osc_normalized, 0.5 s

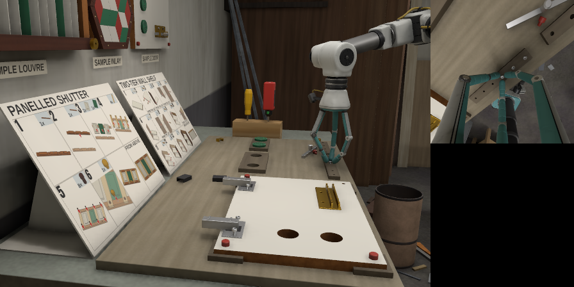R 238 -499 44, 0 0 -100, -99 16 0, 12, tips 0 -12 200, 11 6 200, -11 6 200. Base. Camera 890 503 360, -28 -93 -23, -96 29 1

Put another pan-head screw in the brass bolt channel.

[0.000, -0.003, -0.012, 0.000, 0.000, 0.000, 0.86, 0.000, 0.000, 0.000, 0.000, 0.000, 0.000, 0.000, 0.000, 0.000, 0.000, 0.000, 0.000]
